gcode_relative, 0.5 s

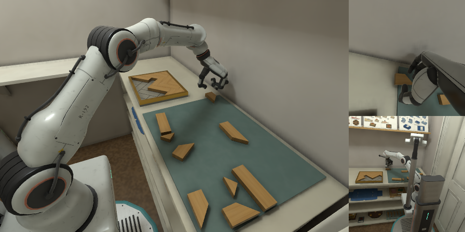R 764 334 903, -7 5 -100, 91 -41 -9, 27, tips 24 33 155, 23 100 157, 9 62 105, -14 57 94, -30 56 84. Base. Camera 272 -312 1326, 31 73 -61, 92 -39 0

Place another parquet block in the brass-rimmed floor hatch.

G91 G1 X5.9 Y0.6 Z-0.8 A-2.3 B-3.6 C23.7 S26.1
M100 (thumb) -1.5 -0.1 -0.6
